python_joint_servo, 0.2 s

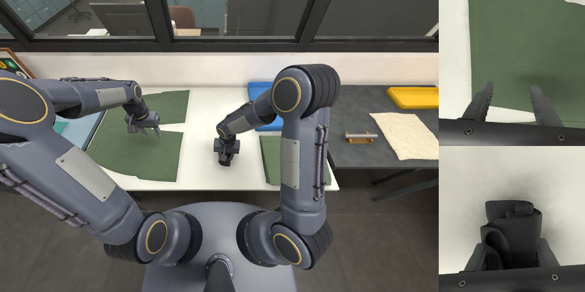R joints -30 49 -7 108 -23 34 51, 406 -32 794, 0 0 -100, 10 99 0, 45. L joints -5 22 -14 101 -18 56 1, 446 292 923, 0 0 -100, 1 100 0, 50. Torso joints 474. Base. Head 0 58. Camera 42 1 1473, 53 0 -85, 0 -100 0
right.servo_j([-0.527, 0.858, -0.128, 1.881, -0.405, 0.595, 0.897])
right.gripper.move(0.045)
left.servo_j([-0.088, 0.386, -0.250, 1.768, -0.313, 0.969, 0.025])
left.gripper.move(0.050)
torso.move(0.474)
base.move(0.000, 0.000, 0.000)
head.move(-0.001, 1.011)

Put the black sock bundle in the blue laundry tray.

right.servo_j([-0.527, 0.850, -0.128, 1.878, -0.399, 0.606, 0.900])
right.gripper.move(0.035)
head.move(-0.002, 1.011)
